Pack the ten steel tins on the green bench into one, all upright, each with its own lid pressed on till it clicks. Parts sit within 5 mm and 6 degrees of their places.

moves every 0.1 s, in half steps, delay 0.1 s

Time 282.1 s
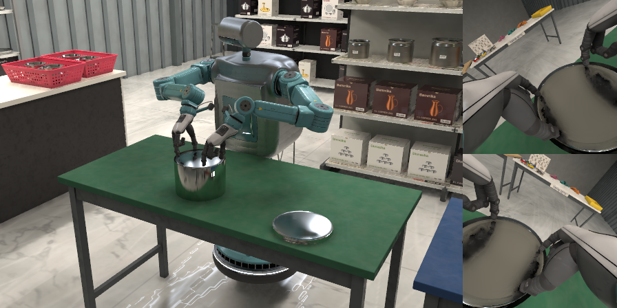C521 R456663684517597485433500426050t516502625i515590626m506544574e428625773 L484662659483597516567499574048t515496625i515409626m506456574e580630679

hold
hold
Rt500501500i500500501
B500501500
B499506501
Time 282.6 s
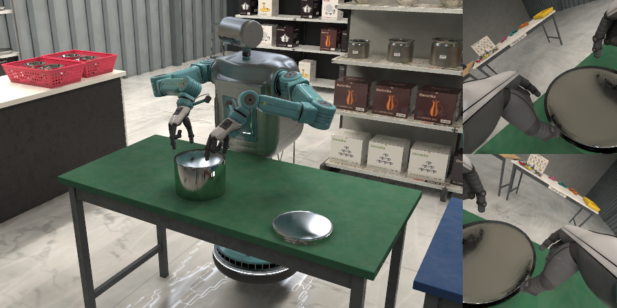C521 R454657686517597485433500426050t515503625i515591625m506544574e425622775 L486657658483597515567500574049t515497625i515409626m506456574e581628680

Ri500499500 B498514504
B497524506
B497534509
B496542511
B495550513
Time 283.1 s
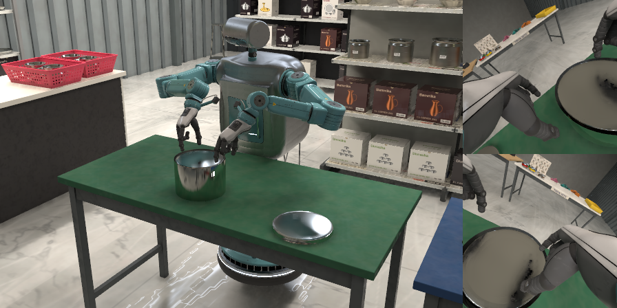C521 R464657680517597485434500425048t515503625i515590626m506544574e434622768 L497657651483597515566500575049t515497625i515410626m506456574e592628675

B493556515
B493561516
B493564517
L499500498 B492566517
B492567518
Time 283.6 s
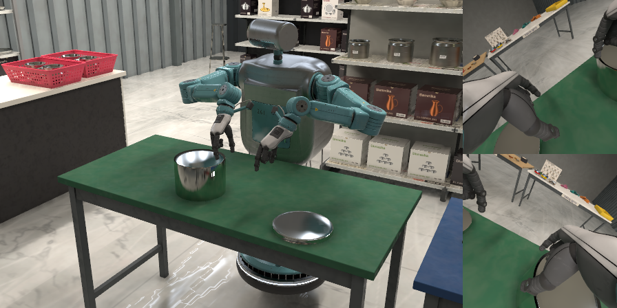C521 R498657658518597486439500421048t515503625i515590626m506544574e462622744 L532657631482597514561500579049t515497625i515410626m506456574e625628660

B492566517
B493563517
B493559516
B494554514
B495547512
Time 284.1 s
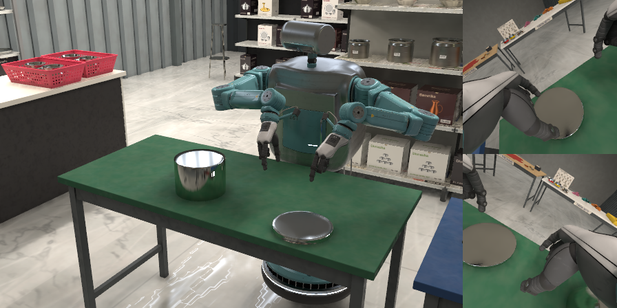C521 R534657637518597487444500417048t515503625i515590626m506544574e496622719 L570657613481597513556500583049t515497625i515410626m506456574e664628646

B496539511
B497531508
B498522506
B498512503
hold
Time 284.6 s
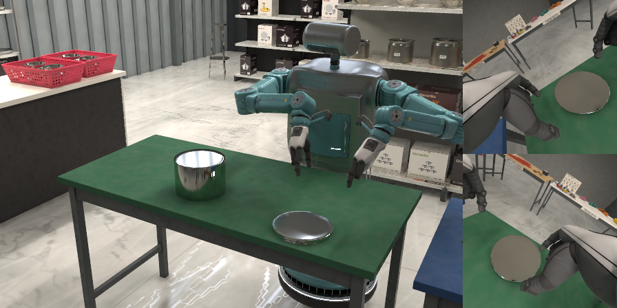C521 R561657623519597488447500415048t515503625i515590626m506544574e516622706 L597657601480597512553500585049t515497625i515410626m506456574e687628639

hold
hold
hold
hold
hold
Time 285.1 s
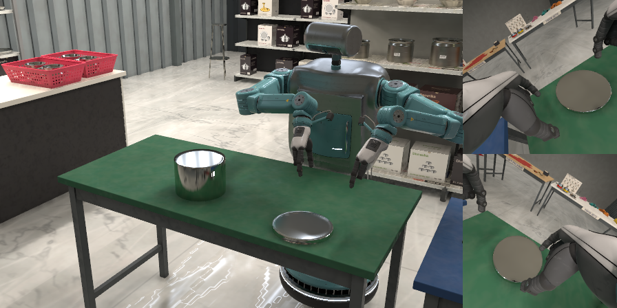C521 R561657623519597488447500415048t515503625i515590626m506544574e517622706 L598657601480597512553500585049t515497625i515410626m506456574e688628639

hold
hold
R478528489t500494500i500506500 L482528486t500507500i500493500
R454558477t500489500i500511500 L463558473t500510500i500490500
R436578470t500491500i500509500 L452578461
R433582469 L449582458
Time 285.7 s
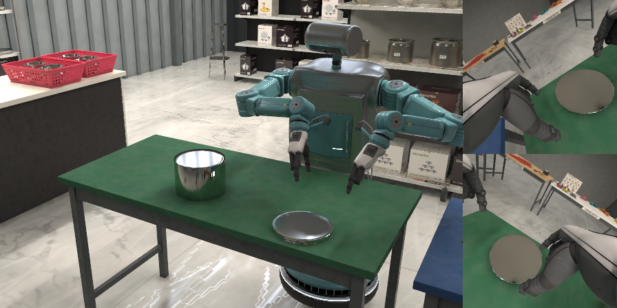C521 R557663621519597488447500415058t515497625i515597626m506544574e516626706 L594663598480597512553500585059t515503625i515402626m506456574e684631638

R433584469 L449584460
R433582469e504532505 L449584460
R438576472e507526502 L452578461
R450562478 L460564469
R472536487 L478538481498500499500
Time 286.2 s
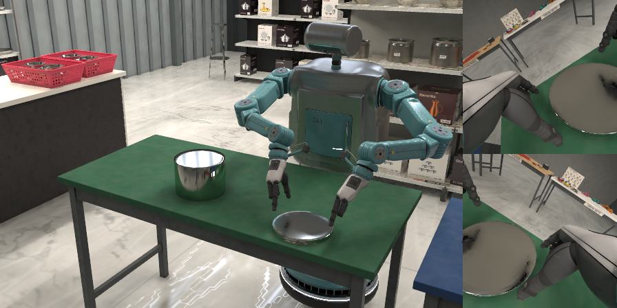C521 R539685613519597488447500415063t515493625i515599626m506544574e516635708 L581685587481597513553499585064t515507625i515399625m506456574e668640636

hold
R500500500
hold
L498500501
hold
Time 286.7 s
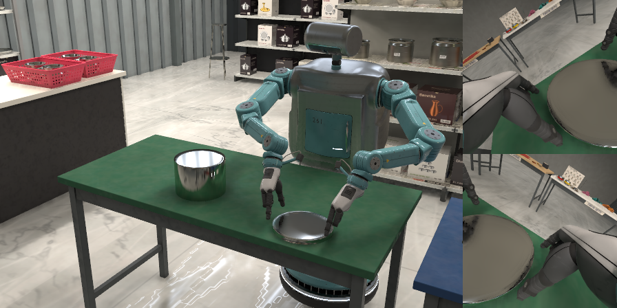C521 R536689611519597488447500415063t515493625i515599626m506544574e517637708 L578689585481598512553500585064t515507625i515399625m506456574e664642636

R500498500
hold
hold
hold
R500516500502500499500t500504500i500497500 L500516500501500502500t500496500i500504500
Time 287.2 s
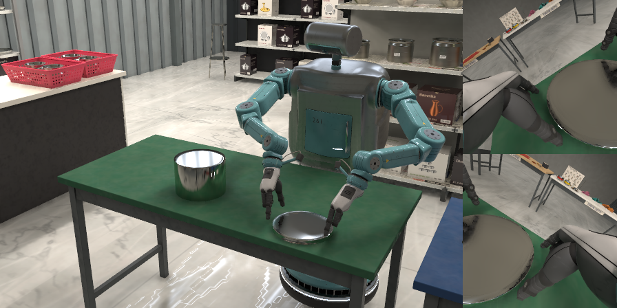C521 R536689611519597488447500415063t515493625i515599626m506544574e517637708 L578689585481598512553500585064t515507625i515399625m506456574e664642636

R500532500t500510500i500492500 L500532500t500490500i500509500
R502540499t500510499i500492499 L498540501t500490500i500510500
R504538499t500509499 L497538503t500491499i500510499
R509524495t500503500i500494499 L491524507t500501500i500501500
R514508492t500504500 L488508508t500495500i500506500m500500498
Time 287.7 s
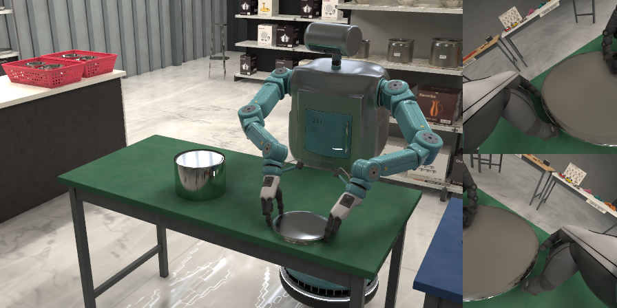C521 R536697611519597489447501415047t514504624i515590625m506544574e519640708 L578697585480597512553500585046t515496624i515413625m506456574e663645637

R512504492t501505500m500500499 L490506507t501493500i500507500m500500497
R509504495500500500500t503509500i501494500m500500497 Lm500500497
Lm500500497
Rt504509501m500500497 Lm500500497
Ri501494501m500500497 Lt504492500m500500497
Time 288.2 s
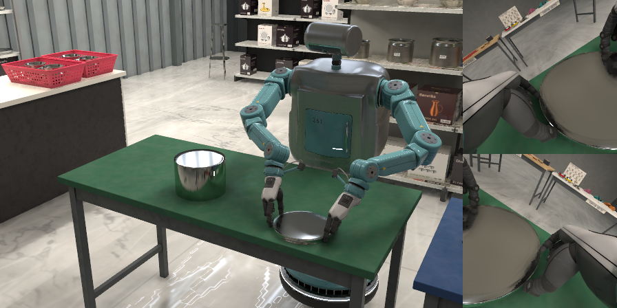C521 R537697611519598489447501415046t511505624i514587625m506544572e522641707 L577697586481597512552500585046t512496624i514414625m506456571e662646637

R507504496
Rm500500497 Lm500500497
L493504504
R508500498i502494500m500500497 L493500504e499494498
R506494498 L493494504
R502476501 L488476508
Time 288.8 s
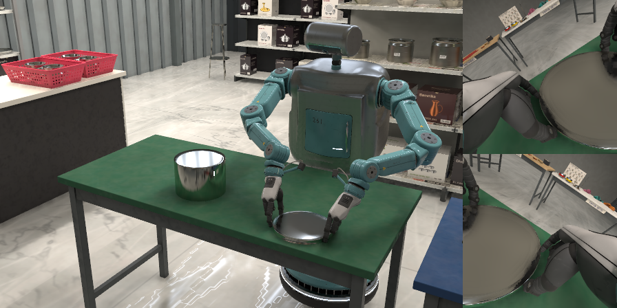C521 R537697611519598489447501415045t511505624i513587625m506544567e521640707 L577697586481597512552500585045t512496624i514414625m506456566e662645637

R497456505 L483456513t504492501i502507500
R493440510 L478440519
R488432516e462466513 L473432524
R486428516e461462515 L472428525
R484428519e464464514 L470428525
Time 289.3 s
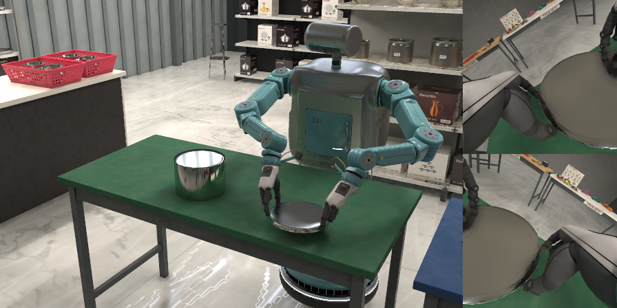C521 R534686613518598489447500415045t510506624i514588625m506544566e515636709 L574686588481597512552500585043t512493624i514414625m506456566e662641636

R484428519 L470428527
R483426519 L468428528
R483428519 L468428528
R483428519 L468428528e477464492
R484434519 L470432527
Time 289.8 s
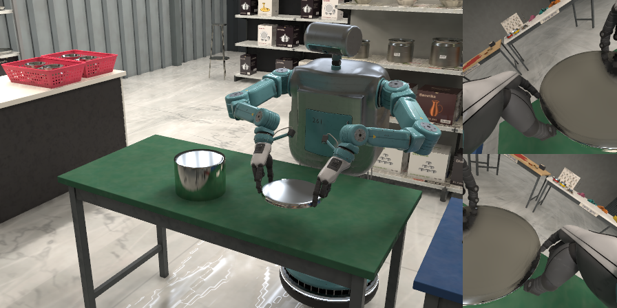C521 R528668619518598489447500415045t510506624i514588625m506544566e506627714 L568668594481597512552500585042t511493624i514415625m506456566e658634634

R488440516 L473440524
R496462509 L482464517
L488484510
R508496498
hold
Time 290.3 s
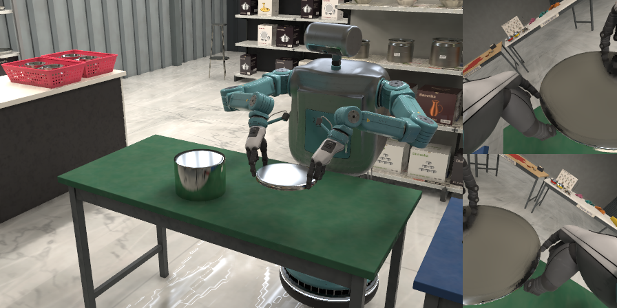C521 R524657622519598489447501415045t510506624i514588625m506544566e502622717 L564657598481597512552500585042t511493624i514415625m506456566e654629633

B500499499
B500492491
R508496498 B498481475
B497468458
B495457445
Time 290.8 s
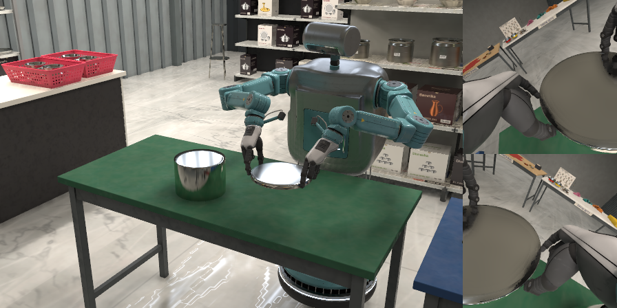C521 R517657627518598489444501417045t510506624i514588625m506544566e498622723 L556657601481597513555500583042t511493624i514415625m506456566e647629634

B494451438
B494449435
Lt504497500i501503500 B495452438
Lt504498500i501502500m500500502 B496459446
Li501501500m500500503 B496469459
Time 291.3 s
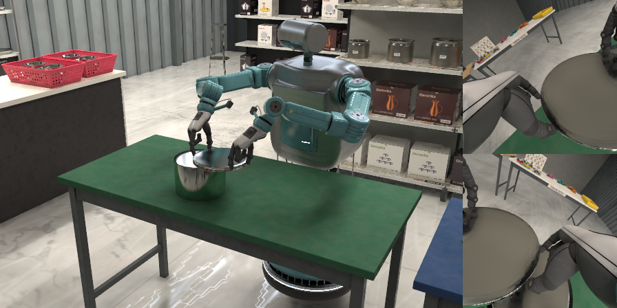C521 R469657672515598484426501432041t510509624i514585625m506544566e474622768 L501657637485598516573500569039t511490624i514417625m506456566e598629648

L501498504t505499500i502500500m500500503 B498481475
Rt506505500 Lt505500500m500500503
Lm500500503
Rt506504500
Rt505503500i501497500m500500501 Li501500501m500500502
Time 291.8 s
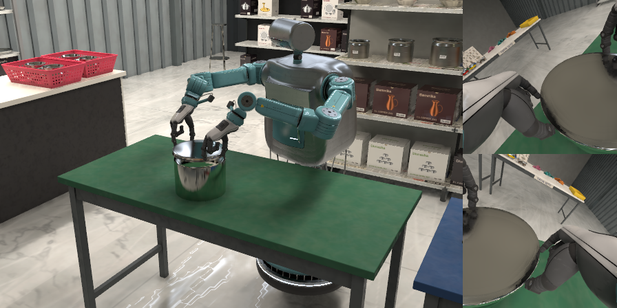C521 R455657691514598483421501439040t510509624i514585625m506544566e468622786 L484657654486598517578500562039t511490624i514415625m506456570e582629655

Rt505502500m500500502
Rt505501500i501498500m500500503
Rm500500503 Lm500500501
Rm500500503
Li502501500
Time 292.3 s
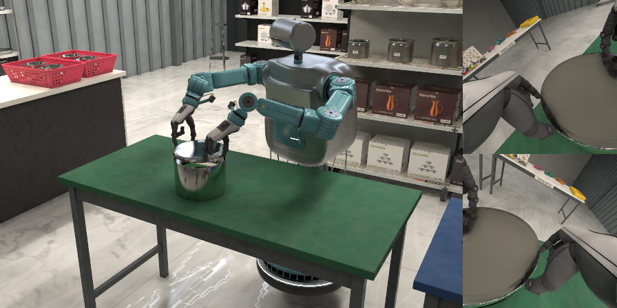C521 R456657690514598483421501439041t510508624i513586625m506544569e468622786 L485657653486597517578500562040t511491624i514415626m506456572e582629655

Rt506501501i502499500m500500502
Rm500500502
R507508496t505501501 L496508509
R506522500 L495522512
R506522500m500500501 L493522512
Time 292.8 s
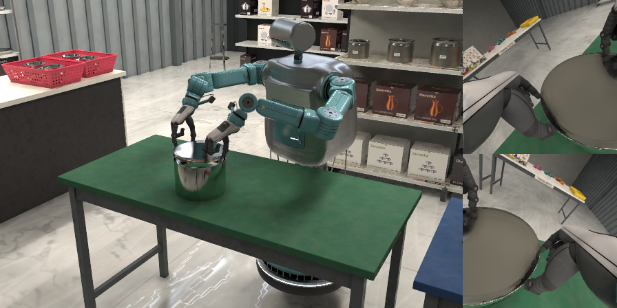C521 R456658690514598483421501439042t510508624i514586625m506544572e468623786 L485658653486597517578500562040t511491624i514415625m506456573e582629655

Rt505503500i501498500 L495510512
Ri501497500m500500499
Rm500500498
R507498494
R507504494t505502501i501498501 L496504507t504500501
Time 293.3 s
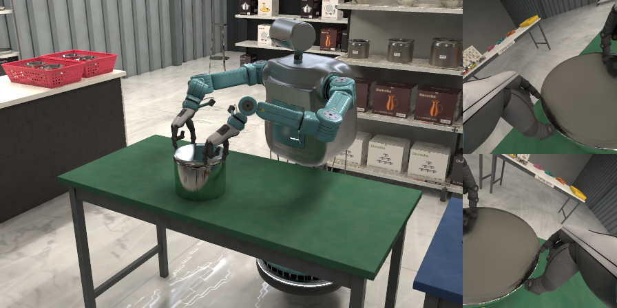C521 R455661691514598484421501438041t510508624i513585625m506544571e467624787 L485661654486597517578500562040t511491624i514415625m506456573e582631655

R507512496t505501501 L496512509
R507518496i502499501m500500501 L496518509
R507518496t505503500i502497500 L496518507
R507512496t505507500i502494500m500500499 L496512507t504497500i501503500
Rm500500497 Lt504495500i501505500m500500498
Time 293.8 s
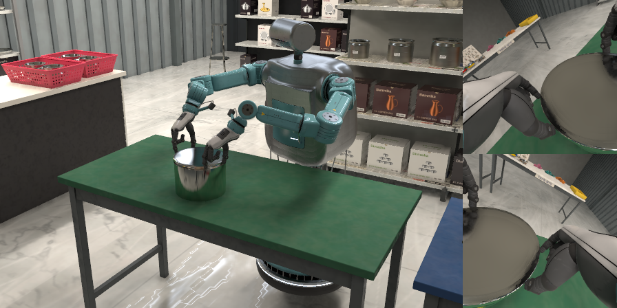C521 R455665691514598483421501438041t510508624i514585625m506543572e467626787 L485665654486597517578500562040t511491624i514415625m506456573e583632656

Rt506505500i502495500 Lm500500497
Rt506503500i502496500m500500497 Lt505498500i502503500m500500497
Rt505503500i501497500m500500499 Lm500500498
R505496496t505501501i501499501 Lt505500501i502500501
R503494497t504495501i501505501m500500503 L497498505t504506501i501494501m500500502
R502494499t504489500i502510500m500500506 L499496502t504512500i501489500m500500505
